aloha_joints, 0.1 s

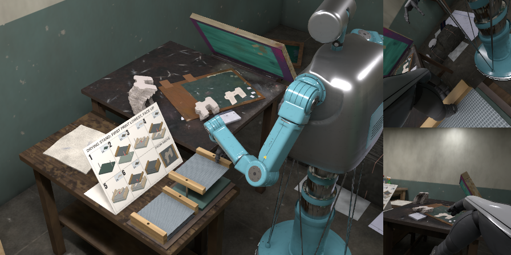R joints -67 49 16 115 18 27 58, 241 -339 199, 42 61 -67, 89 -17 41, 96, tips 15 -12 123, 21 106 124, 4 106 125. L joints 8 28 -14 108 50 -87 -71, 367 227 124, 14 20 -97, 1 98 20, 17, tips 15 -31 124, 20 -63 125, 4 -63 125. Torso joints 369. Base. Camera -502 1583 1500, 48 -64 -60, -80 -60 1
[0.137, 0.487, -0.246, 1.885, 0.869, -1.518, -1.238, 0.18, 0.015, -0.031, 0.124, 0.020, -0.063, 0.125, 0.004, -0.063, 0.125, -1.164, 0.855, 0.278, 2.011, 0.317, 0.479, 1.012, 1.00, 0.015, -0.012, 0.123, 0.021, 0.106, 0.124, 0.004, 0.106, 0.125, 0.369, 0.000, 0.000, 0.000]

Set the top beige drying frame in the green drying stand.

[0.134, 0.484, -0.251, 1.873, 0.861, -1.505, -1.245, 0.02, 0.016, -0.051, 0.117, 0.020, -0.050, 0.121, 0.004, -0.057, 0.122, -1.164, 0.855, 0.277, 2.011, 0.317, 0.479, 1.013, 1.00, 0.015, -0.012, 0.123, 0.021, 0.106, 0.124, 0.004, 0.106, 0.125, 0.369, 0.000, 0.000, 0.000]
